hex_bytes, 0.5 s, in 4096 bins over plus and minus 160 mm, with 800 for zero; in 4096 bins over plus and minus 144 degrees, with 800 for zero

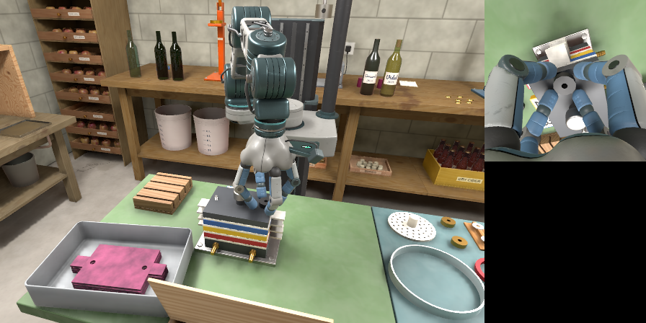R 54 378 524, 0 100 0, -98 0 -22, 37, tips 0 -28 158, 28 0 157, 0 28 158, -28 0 158. Base. Camera 510, 0 48 88, 100 -1 0

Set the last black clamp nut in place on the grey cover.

695819542801801757C35800800800800800800800800800800800800800800800
